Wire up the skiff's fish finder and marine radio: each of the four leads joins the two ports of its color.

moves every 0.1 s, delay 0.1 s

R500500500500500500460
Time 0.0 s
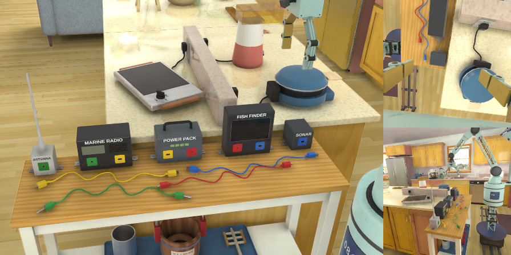C532 R592649605500600500481500598176e613485520

R498501498500502500460
R495502495500504500460
R486504486500512501460
R474506475500522502460
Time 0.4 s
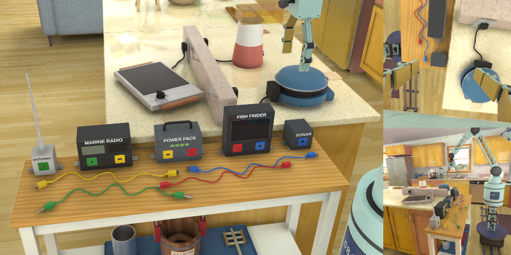C532 R591650603500600500486500599146e613485519

R466507464500529503460
R464506457500532503460
R465504455500532503460
R465503456501530504460
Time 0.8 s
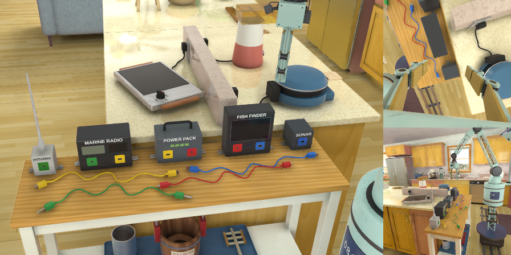C532 R576652588497600502530499595103e607482512

R467503457500529504460
R469503461500527504460
R471505467500525503463
R472506469500524503500
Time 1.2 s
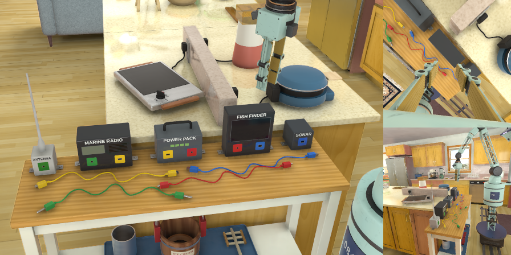C532 R562654570496600507568498573045e602478500

R472507472500523503500
R473509477500522503500
R473511480500522503500
R474511481500521502500
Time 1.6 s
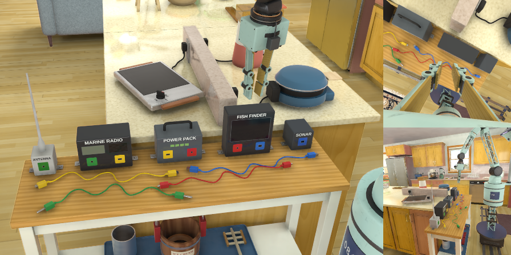C532 R549658559496599511589498545030e595478495

R474511482501520502500
R474513484501520502500
R475514485501520502500
R475514486501520501500
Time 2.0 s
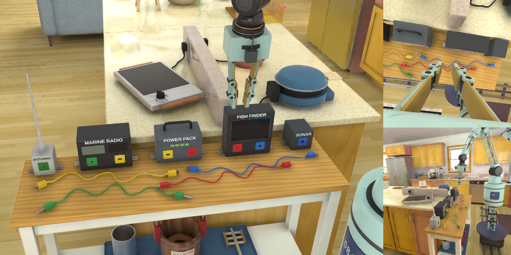C532 R538663552499599515599499515030e586480493

R474515486501521501500
R473516487501521501500
R473516488501521501500
R471519490502522501500
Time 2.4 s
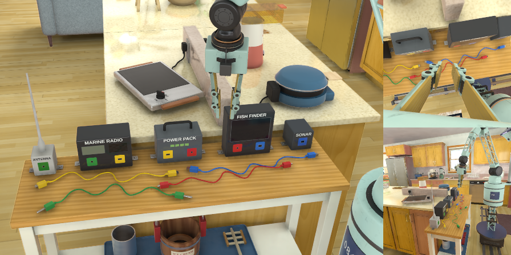C532 R526669546505598517598498483030e573485494

R467524492502524501500
R465527493502526501500
R460532496502529500500
R455537498502532500500
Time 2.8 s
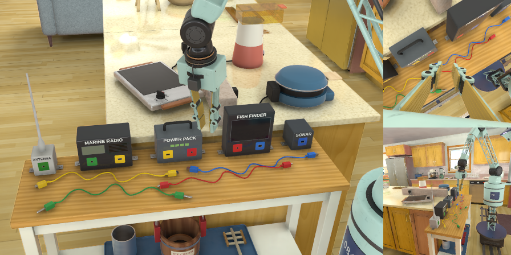C532 R512680543512598517585499447030e555494496

R452541498502534499500
R453541497502534499500
R458539496502531500500
R465536496502525501500
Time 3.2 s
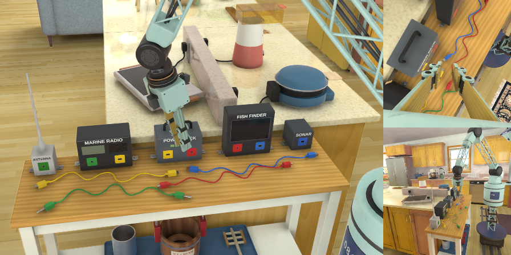C532 R491697543524597511547498412030e531514502

R477528497502517501500
R488519499501509502500
R496511500
R499505500
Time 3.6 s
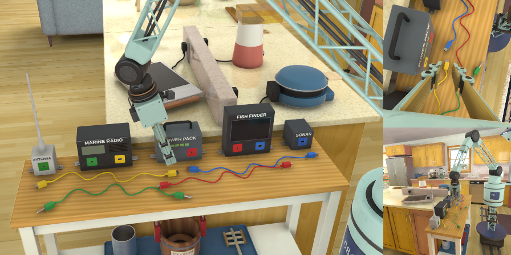C532 R483709542527596507526500403030e518528505

hold
R500500501500500501500
hold
hold
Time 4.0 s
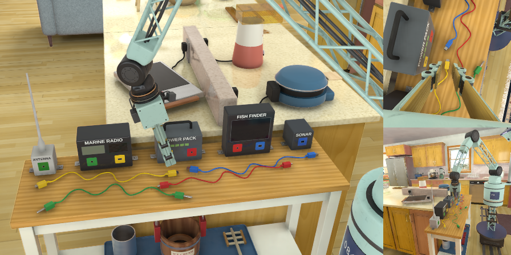C532 R482709542526596507526500403030e518529506

R501501499
R501505499500501500500
R500511500
R499518500500501501500
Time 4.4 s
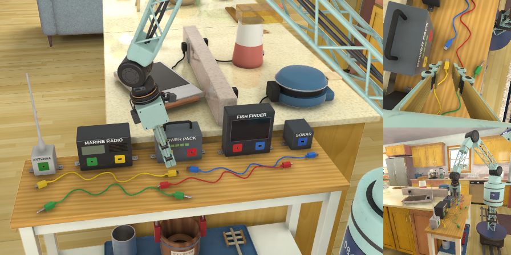C532 R483711541525596507525500403030e517529506

R500522500500501501500
R500522500
R500520500
R500513500
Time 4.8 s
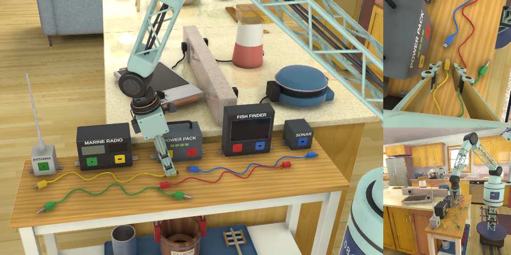C532 R482720542525597506524500403030e514535508

R500507500500500500470
hold
R500500500
R500500500500500501500
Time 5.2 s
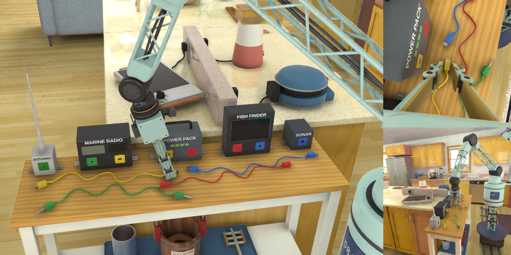C532 R482723541526596506524500403019e512538509

hold
hold
R500500500
R500497500
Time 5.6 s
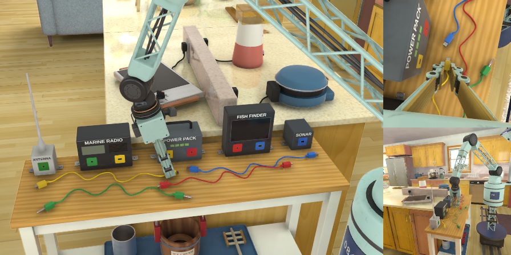C532 R482723541525597506524500403014e512538509

R500493500500499500500
R501485500500497500500
R501481501500492500500
R501483501500481500500
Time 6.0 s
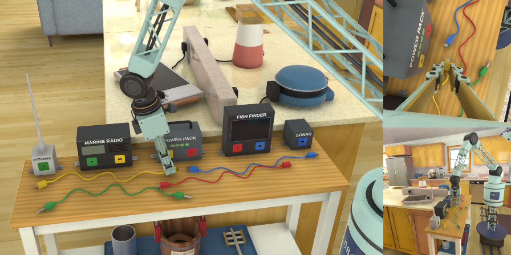C532 R483718541524597507528500404014e514535508

R501489502500471499500
R501495502501464499500
R501498503501460500500
R502499502501459500500
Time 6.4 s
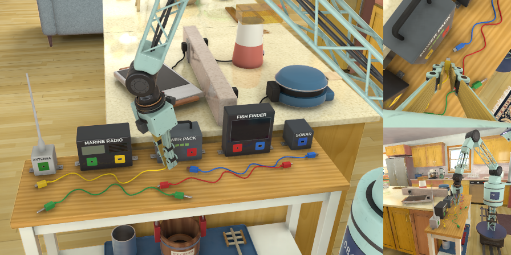C532 R483714543519597517568500427014e517529504

R502500502501460500500
R501499503500460500500
R501500504500461500500
R501501506500466500500
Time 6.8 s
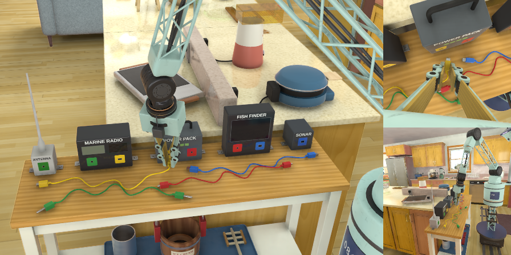C532 R484714544505597526598500481014e520524501

R500502507500473500500
R500503508500482500500
R499503508500491501500
R499502505
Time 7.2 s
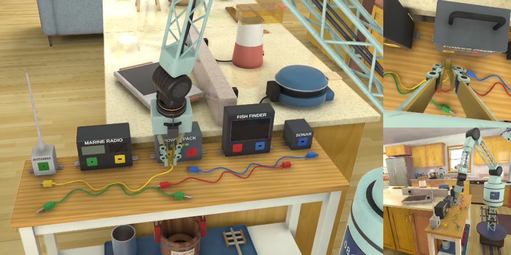C532 R484715547495597526599500516014e523523505

R499501503500500500500
hold
hold
hold
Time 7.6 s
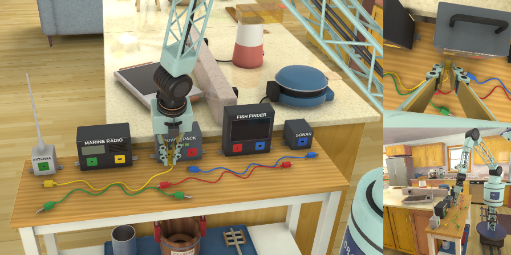C532 R484716548495597525598501517014e523523506

R500499502500499500500
R500499504
R499499507501500499500
R498500509
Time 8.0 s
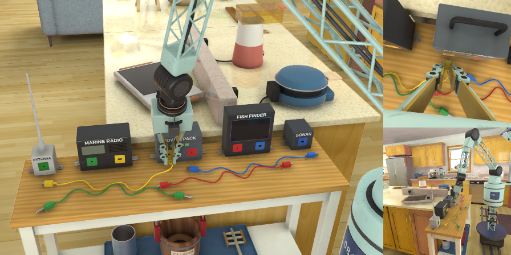C532 R484715549495597525598500518014e524523507

R498500511
R498500511
R498499511
R497499512
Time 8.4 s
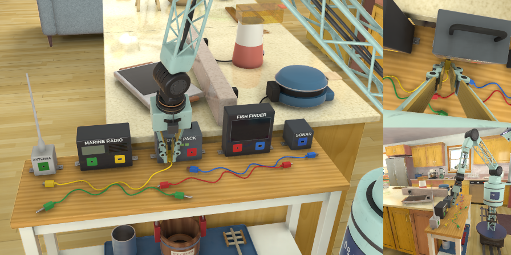C532 R483716552495597525598500519014e524524509

R497500510502500500500
hold
R498500506
R498500504
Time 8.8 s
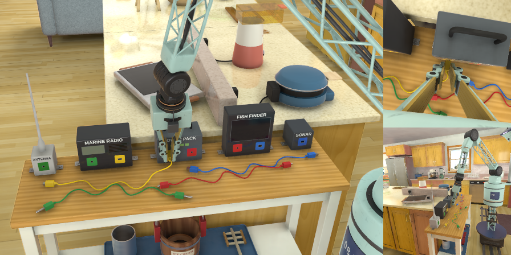C532 R483716553495597525598500519014e524524510

hold
R499499504
hold
hold
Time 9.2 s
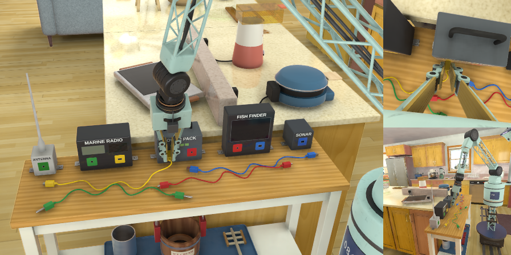C532 R483716553495597525598500519014e524524509

R500499502
R500499500501500500514
hold
hold
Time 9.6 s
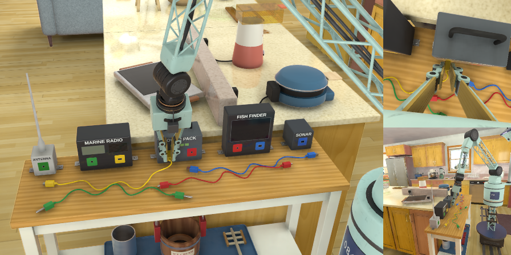C532 R483716553495597526598500519017e524524509

hold
hold
R500497499
R500493497500501500500
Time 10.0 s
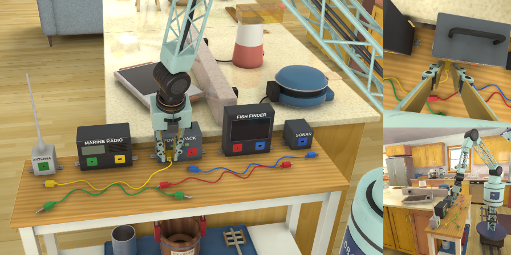C532 R483715553495596526598500519028e524524509

R502485492500503500500
R503480487500506500500
R504480481500515500500
R505487476500525499520
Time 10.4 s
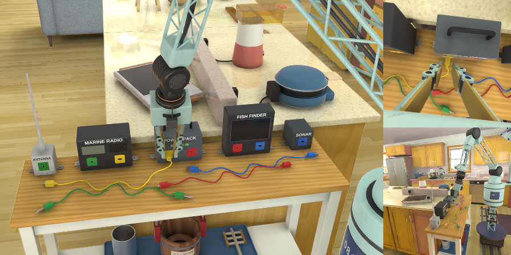C532 R484708549497596527599500511028e527519505

R505495473499533499500
R507500472499537499500
R507502473499539499500
R506502472499539499500
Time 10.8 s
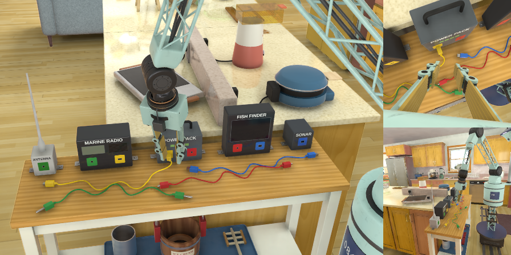C532 R486706537509596525593501462047e524517496

R506502472499539499500
R505502472499539500500
R505503472499538500500
R506504474499537500500
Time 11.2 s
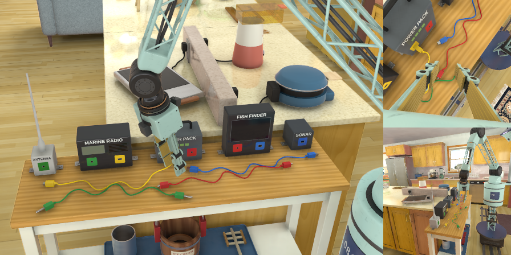C532 R488706525521596516556501417048e520519492

R505508478498531500500
R504511483498524500500
R502512490498516500500
R501510495499508500500
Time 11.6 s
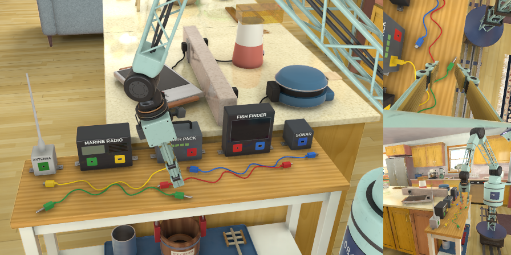C532 R490710516525597505517501401048e518522492

R500507498
R500504499499500500500
hold
hold
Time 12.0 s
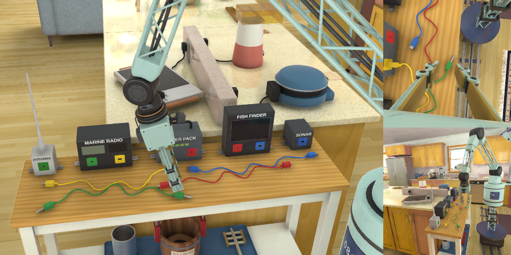C532 R489712515526597504513500401048e516524493

hold
R500507500
R500515500500501500500
R500522500
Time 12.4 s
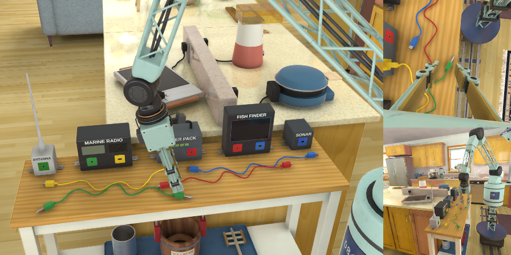C532 R490714515526597503513500401048e515525493

R500523501
R500518500
R499510500
hold
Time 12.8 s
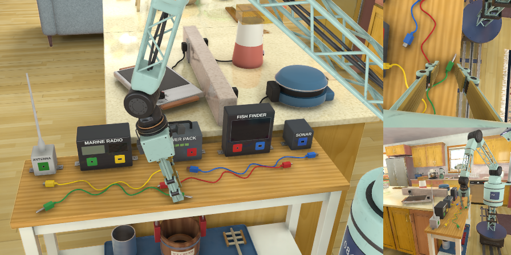C532 R490723516526596503512500401048e510532495

R500501500
hold
R500500500500500500460
R500500500500500500460
R500500500500500500460
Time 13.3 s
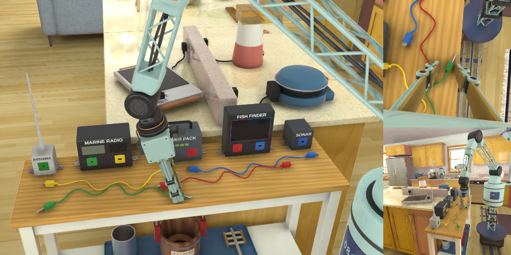C532 R490723516526597503512500401048e510532496

hold
R500500500500500500463
hold
hold
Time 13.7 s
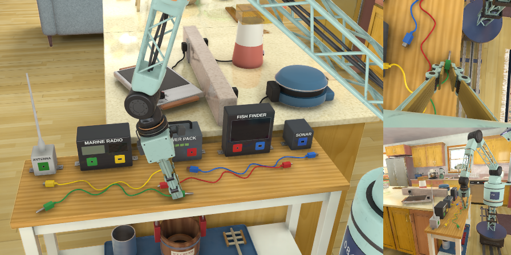C532 R490723515526597503512500401014e510532496

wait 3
R500496500
R499491500
R497482501500498500500
R491476502500494500500
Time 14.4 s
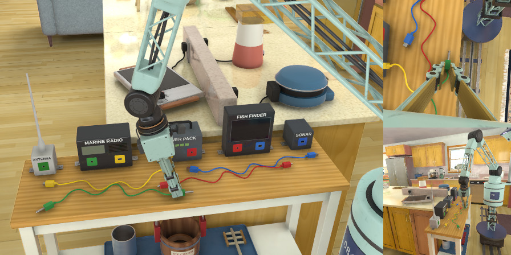C532 R489721515526597503512500401014e511531495

R477476503500484499500
R463483505500475499500
R451492507501468499500
R446498509501463500500
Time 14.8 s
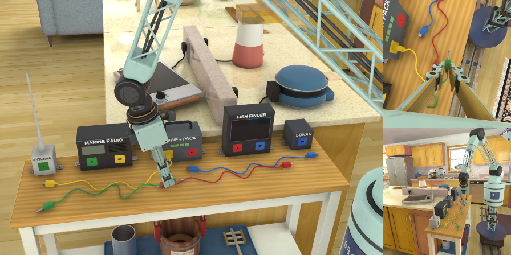C532 R480712517525597508534499406014e513527490

R443501509501461501500
R442501509501461502500
R442500509501461503500
R442501509501461503500
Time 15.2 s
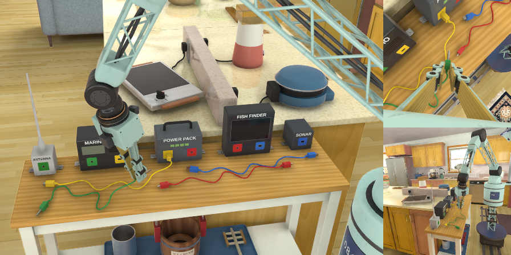C532 R456711521518596519579497438014e506533485

R443502510500461503500
R445503510500462503500
R453506511500468503500
R462507511501475503500
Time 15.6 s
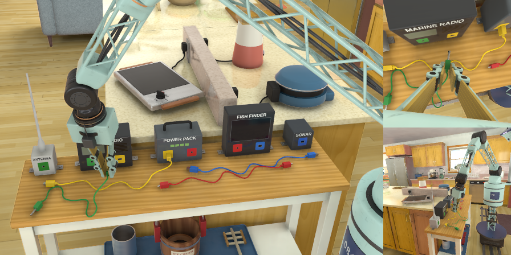C532 R432712526505597525600497491014e501539484

R476509510501484503500
R488508508500492502500
R495506506500497502500
R499504503
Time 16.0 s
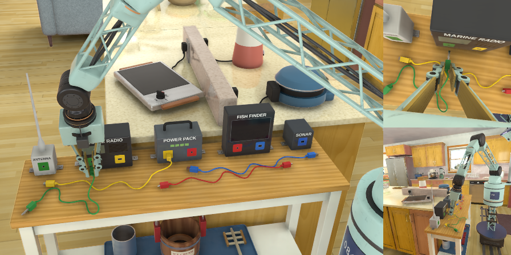C532 R421715530497597525599499517014e498544486

R500502501
hold
hold
hold
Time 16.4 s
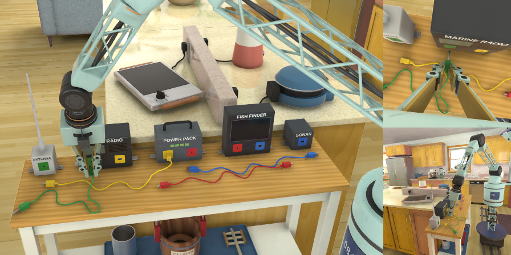C532 R421716531496597525598500517014e498545487

hold
hold
hold
hold
